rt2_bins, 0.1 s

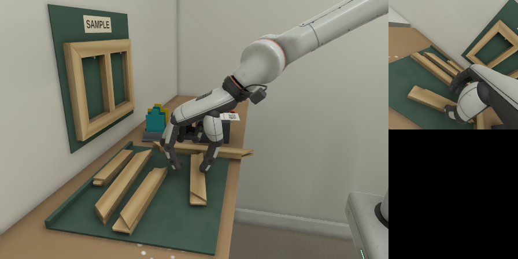R 583 97 845, 7 1 -100, 98 17 7, 41, tips 21 35 177, 34 97 178, 9 97 178, -14 57 93, -30 55 85. Base. Camera 399 649 1148, 29 -89 -35, -95 -31 2

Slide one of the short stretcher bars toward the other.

0 132 129 128 128 128 128 180 128 128 128 128 128 128 128 128 128 128 128 128 128 128 128 128 128 128
